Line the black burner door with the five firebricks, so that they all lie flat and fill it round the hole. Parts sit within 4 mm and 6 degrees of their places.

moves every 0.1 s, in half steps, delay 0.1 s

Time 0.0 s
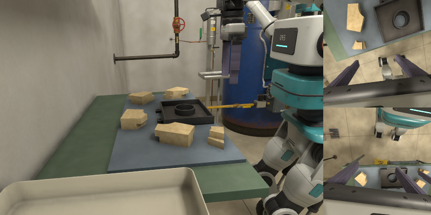C519 R580509507500600500492500400128e622455568 L562540427500600500509500600128e594483360

hold
B505500502
B517500507
B532500512
B545501517
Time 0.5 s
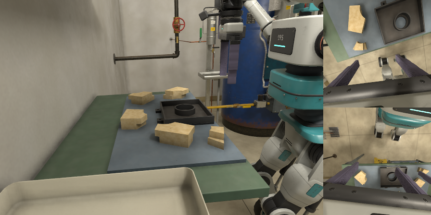C519 R575509506499600500493500400128e618455568 L558539426500600500508500600128e592483359

B553501520
B554501521
B549501519
B539501516
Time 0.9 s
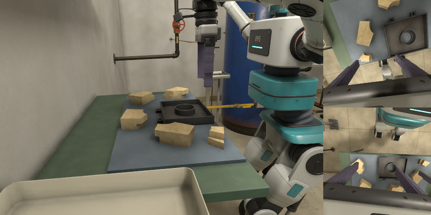C519 R549509502500600500499500400128e590455566 L537540421500600500502500600128e577483357

B526500511
B510500504
hold
hold
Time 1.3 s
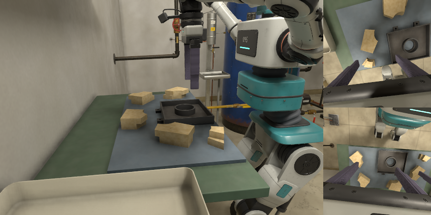C519 R538509499501600500502500400128e574455564 L529540418501600500499500600128e568483354

hold
hold
hold
hold
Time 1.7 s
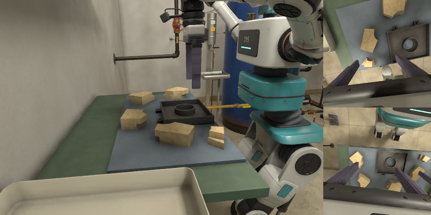C519 R539509500500600500502500400128e575455564 L530540418500600500499500600128e569483355

R490508503500502500491 L504504499500508500460
R477520507500504500500 L507512496500520500460
R460538513500508500500 L511520490500534500460
R443552518500512500500 L517528486500550500500
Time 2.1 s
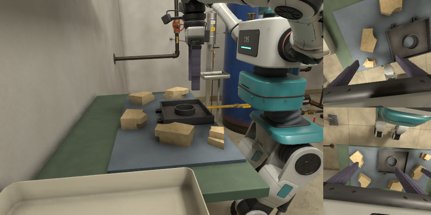C519 R536512501500600500500500400128e574456565 L531542417500600500510500600128e569484354

R428564523500516500500 L522536484500564500460
R418572526500518500500e468528498 L525542481500574500461e517528475
R414576528501518502500e467528494 L527544481500580500500e521528474
R414576528501516502500e462532493 L529544480500580500500e521530474
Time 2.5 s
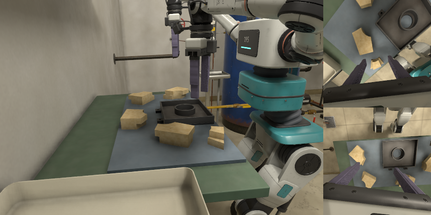C519 R519527506501600500487500401119e567462565 L536550414500600500557500582066e572490349

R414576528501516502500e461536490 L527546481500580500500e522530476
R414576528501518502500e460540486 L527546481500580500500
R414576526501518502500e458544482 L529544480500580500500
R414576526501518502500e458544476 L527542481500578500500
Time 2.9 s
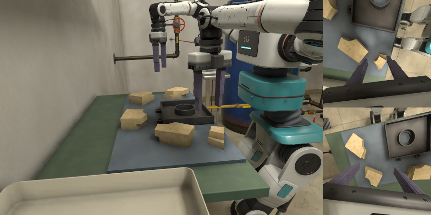C519 R501544512501600500474500403119e558471562 L542560409500600500594500534066e577497343

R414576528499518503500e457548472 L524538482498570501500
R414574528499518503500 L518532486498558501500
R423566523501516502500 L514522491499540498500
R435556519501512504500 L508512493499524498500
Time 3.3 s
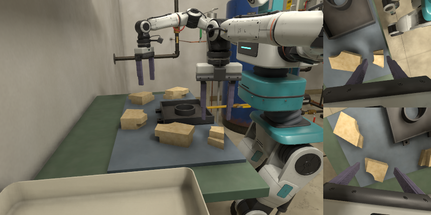C519 R482561519501600500461500408119e548482556 L547568406500600500599500485066e582502339

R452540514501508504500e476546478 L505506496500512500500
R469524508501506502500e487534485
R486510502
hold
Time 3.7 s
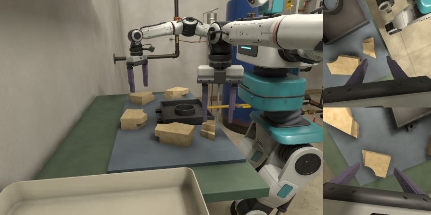C519 R473569521501600500456500410119e542493550 L548569405500600500597500477066e583503339

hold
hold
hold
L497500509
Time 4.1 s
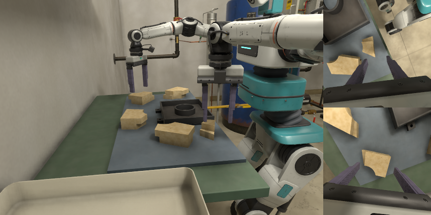C519 R473569521500600500456500410119e542493550 L548569405500600500597500477066e583503339

L494498521
L491498537500502500500
L489500550
L488504554500502500500
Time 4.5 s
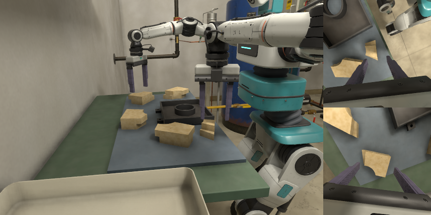C519 R473569521500600500456500410119e542493550 L547569411500600500597500477066e578502341

L489510550500504500500
L492520532
L495530518e484504509
L500534506e494508502
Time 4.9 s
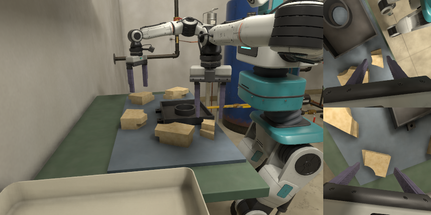C519 R473569521500600500456500410119e542493550 L544572420500600499597500475066e568501349

L501532502e497512499
L500526500e499508498
L500518500502500499460e501506497
L500508500500500500460e499508498
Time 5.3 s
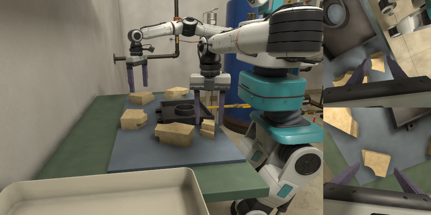C519 R473569521500600500456500410119e542493550 L545579421500600500597500475066e566503349

L500504500500500500460e500502500
L500502500e500502500
Le500502500
L500500500500500500460
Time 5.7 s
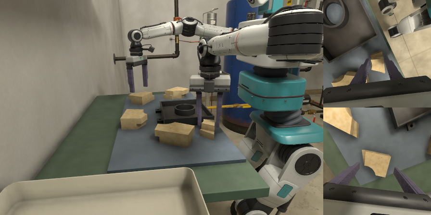C519 R473569521500600500456500410119e542493550 L544579421500600500597500475042e566504349

R500502500 L500500500500500500490
L500500500500500500490
L500500500500500500490
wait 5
L500490500
L500478500
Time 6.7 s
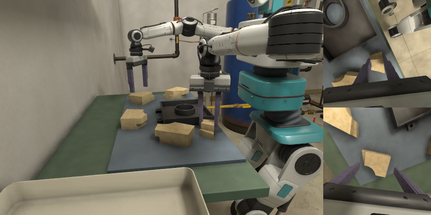C519 R473569521500600500456500410119e542493550 L544579421500600500597500475040e566504349

L501460510501498502500
L499440523501494502500
L500428544499490503500
L501424567499488504500e459446555
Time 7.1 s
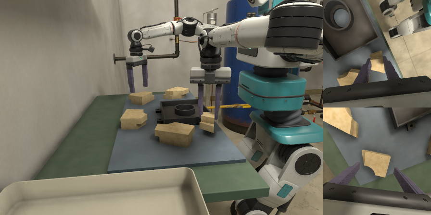C519 R473569521500600500456500410119e542493550 L545571423499600500597501477040e566500351

L501436588499484504500e450442573
L499452601502480506500e447448591
L501472607502480506500e449458603
L501488607502480506500e455468603
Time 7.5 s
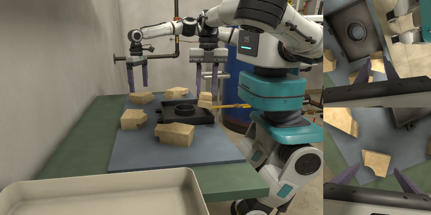C519 R473569521500600500456500410119e542493550 L545557441496600499599504489040e555488367

L501504601502480506500e464478598
L500514590502482506500
L499528570502486506500
L500538546503492503500
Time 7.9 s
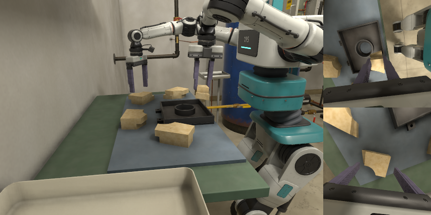C519 R473569521500600500456500410119e542493550 L545557463492600499600508504040e546483390

L499540523503496501500
L499538509
L501528502
L500516500
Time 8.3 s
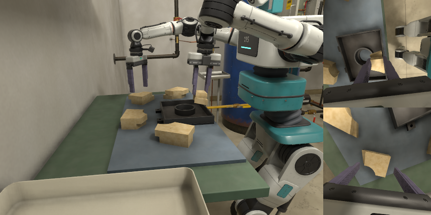C519 R473569521500600500456500410119e542493550 L545566470490600499599510508040e543487397

hold
L500502500
hold
hold
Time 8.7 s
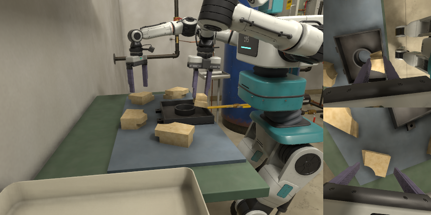C519 R473569521500600500456500410119e542493550 L545568470490600500599510508040e543488397

hold
L499500498
L501504497498500501500
L502508499
L500510500
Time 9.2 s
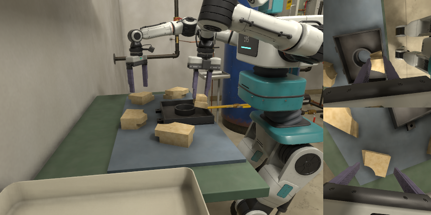C519 R473569521500600500456500410119e542493550 L545569470490600499599510508040e543488398

L503508501
L506504500
L506504500501500497500
L500506500501500491500
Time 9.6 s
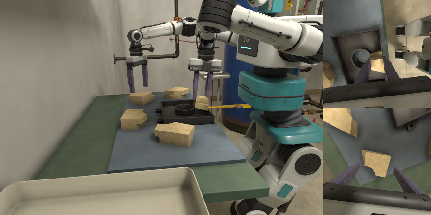C519 R473569521500600500456500410119e542493550 L545571470490600499599510508040e542489398

L500508500500500487500
L500510500501500489500
L500510500501500491500
L500510500500500494500
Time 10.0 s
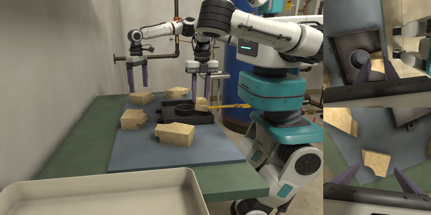C519 R473569521500600500456500410119e542493550 L545573470498600500600502509040e541493396

L500510500
L500510500e500498500
L500510500
L500508500
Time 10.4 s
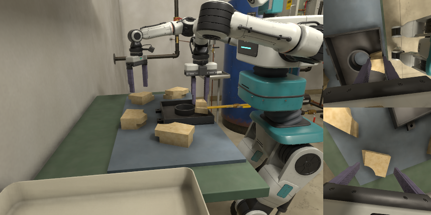C519 R473569521500600500456500410119e542493550 L545575470499600500600501509040e541493397

L500508500
L500510500
hold
hold
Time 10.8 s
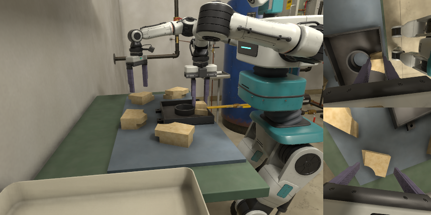C519 R473569521500600500456500410119e542493550 L545577470500600500600500508040e541494397

hold
R501510502 L500502500500500500511
R501520502 L500500500
R501530504498502501500
R501536502
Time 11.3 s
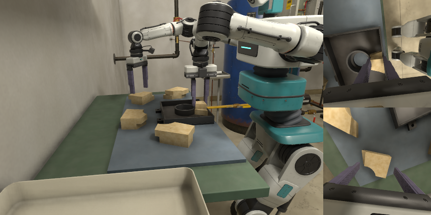C519 R473571521500600500456500410119e542494550 L545577470500600500600500508040e541494397

R501536502500500500500
R500530500500500500460 L497498499
R502518499500500500460 L499490498
R500508500500500500460 L500480500
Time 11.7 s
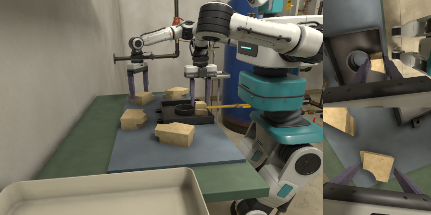C519 R473579522500600500455500411119e541497551 L545577470500600500600500508051e541494397

L500466500
L500452500
R500498500500500500460 L500444500
R500498500500500500490 L500446500
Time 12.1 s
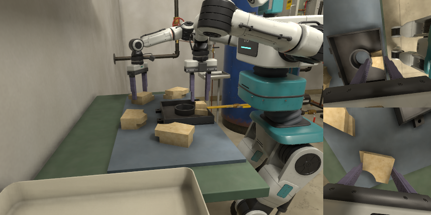C519 R473580522500600500455500411094e541498551 L545570470500600500600501509051e542491396

R500498500500500500490 L500458500
R500498500500500500490 L500474500501500497500e506484498
L500488500
hold
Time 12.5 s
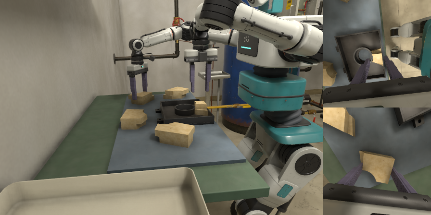C519 R473580522500600500455500411094e541498551 L545560470500600500600500508051e544487395

hold
hold
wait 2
R499488498 L489502497500508500540
R501474497500498500500 L474502492500520500540
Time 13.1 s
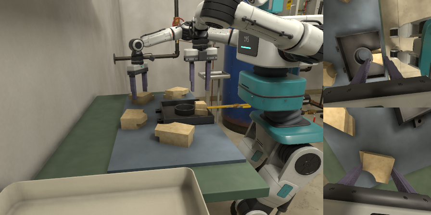C519 R473580522500600500455500411094e541498551 L544560470500600500600499507051e544486395

R508448493500490500500 L454504481500536500540
R521428487500482500500 L435508475501552502540
R537414478499466503500e524446524 L414510469501566502540
R553416470498450501500e530444526 L402512464498576501540
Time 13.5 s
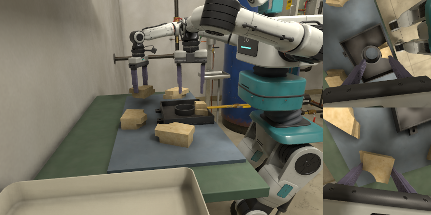C519 R476568520499600500465500406094e543493553 L532562466501600500597500475090e543491392

R565434462500438500500e528456529 L397512462499580503531e496524493
R574456455500428500500e526468529 L395512462501580502500e497522497
R578476454498426501500e523478526 L395512461501580502500e492522502
R576492454498426501500e518488524 L395514462499582503500e492522515
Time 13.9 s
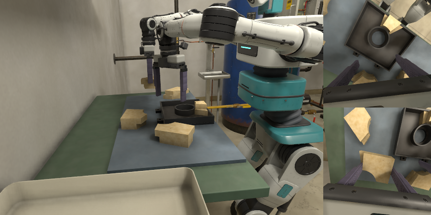C519 R491556511498600499514499401094e549483559 L509565457501600500566499425128e542497390

R576498454501426502500e512494519 L396512464499582503500e492520526
R578498454501426502500e511494513 L398512466501580502500e490518535
R578496454501426502500e507494508 L408510469501572504500
R576496454501426502500e504496505 L422508473499560504500
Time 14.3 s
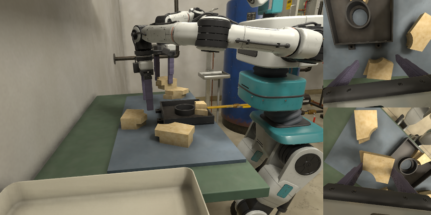C519 R508556501496600498566501425094e553481564 L487567449502600500511500401128e540502395

R576496454501426502500e502498499 L444504482499542504500
R576498454501428502500e498498494 L466502492501526502500
R574500455501428502500e496496489 L484500497501512502500
R570506456501432502500e493498485
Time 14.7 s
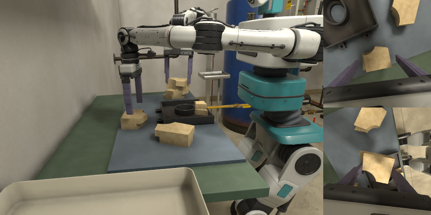C519 R525556491495600496596503473094e553480564 L476569445501600500483500401128e538504403

R558518464501444502500e489506485
R543530476501458502500e487510485
R525538486501476502500e487514487
R513538494500490500500e489516491
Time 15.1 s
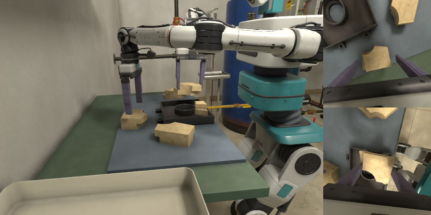C519 R536562484495600495599505512094e551481561 L476569445500600500483500402128e538504403

R506528498500496500500e492512494
R500516500e496506495
R500506500
hold
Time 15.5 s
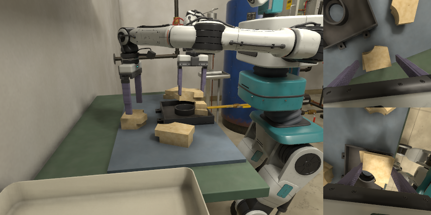C519 R537568483495600494599506515094e549484560 L476569445500600500483500402128e538504403

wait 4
R500498500
R502500499499500498500
R502504499
R500506500
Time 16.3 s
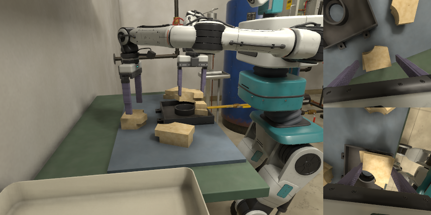C519 R537569483496600494599505514094e549485560 L476569446500600500483500402128e538504403

R503504503
R506502506
R506502506502500499500
R503504503505500496500
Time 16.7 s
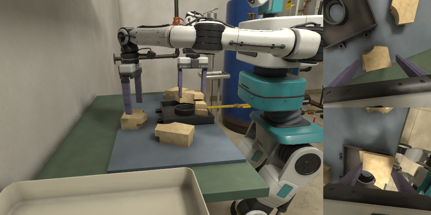C519 R537570484496600494599505515094e549485561 L476569446500600500483500402128e538504403

R503508501508500493500
R503510501506500494500
R503508501505500496500
R502508499505500496500
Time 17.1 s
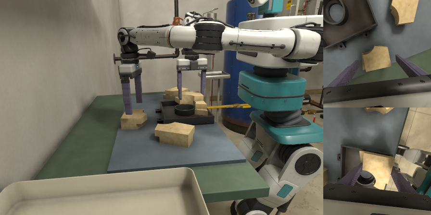C519 R537572484499600497599502515094e547486558 L476569445500600500483500402128e538504403

R502508499505500496500
R502508499
R500508500
R500508500
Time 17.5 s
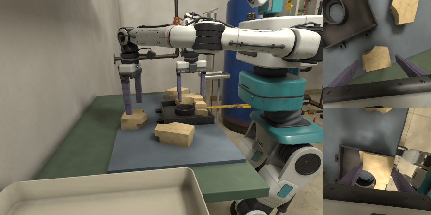C519 R537574483501600500599499515094e546487556 L476569446500600500483500402128e538504403

R500508500
R502508499
R502506499
hold
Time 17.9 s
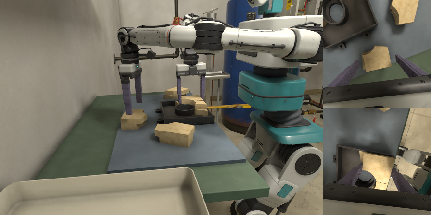C519 R537577483501600500599499515094e545489555 L476569446500600500483500402128e538504403

hold
R501498502502500499511 L498510501500502500500
R501500502 L499522503
L499532503
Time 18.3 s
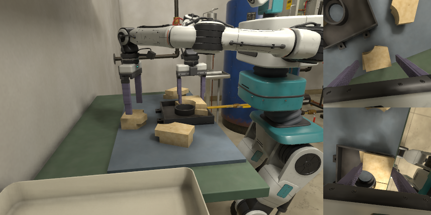C519 R537577483500600500599500515094e545489555 L476569446500600500482500402128e538505404

L501536502
R500500500 L500536500
R500498500500500500500 L500530500500500500460
R500492500 L500518500500500500460
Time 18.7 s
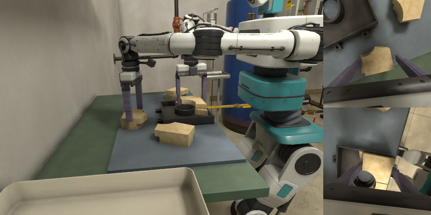C519 R537577483501600500599499515105e545489555 L476578446500600500482500402128e538510404

R500480500 L500508500500500500460
R500464500e509478503 L500502500500500500460
R500452500e512472505 L500500500500500500460
R500446500e512474505 L500500500500500500490
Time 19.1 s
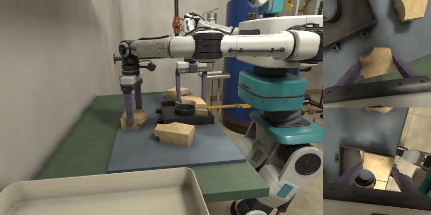C519 R537573483500600500599500515105e546486556 L476579446500600500482500402104e538510404

R500446500e512476505 L500500500500500500490
R500458500 L500500500500500500490
R499474498
R500488500
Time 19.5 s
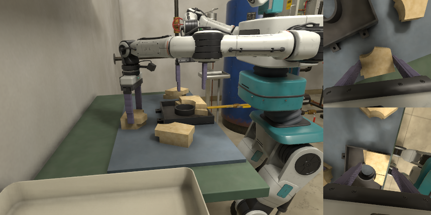C519 R537562483500600500599500515105e549481557 L476579446500600500482500402104e538510404

hold
hold
hold
hold
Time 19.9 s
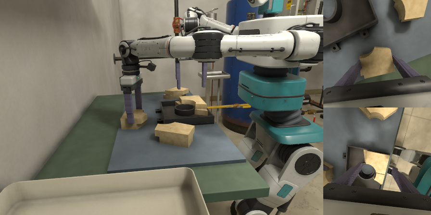C519 R537560483500600500599500515105e549481557 L476579446500600500482500402104e538510404

hold
R497502509500496500517 L500490500
R495504523500492500500 L502478499
R491506543500486500500 L509452501501494502500
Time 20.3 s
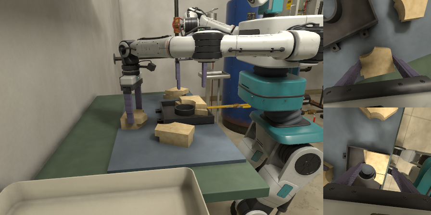C519 R537561484500600500599500516105e549481557 L476579446500600499482500402104e538510404

R488508561500478500500 L520430504501484502500
R484512579500472500500e531520570 L537414505503470501500e509452463
R481516592500468500500e542524577 L556414505503456501500e511450450
R479516597500466500500e546530578 L573428506503444501500e517458442
